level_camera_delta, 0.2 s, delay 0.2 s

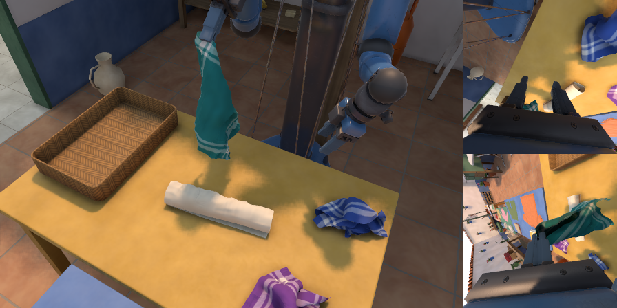R -45 381 724, -37 64 -68, 30 77 56, 2. L 260 632 654, -36 91 18, -9 16 -98, 48. Base. Camera 810, 1 72 69, 100 -2 0

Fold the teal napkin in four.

R500500500500500500498 L455486495504516526500 B500500500
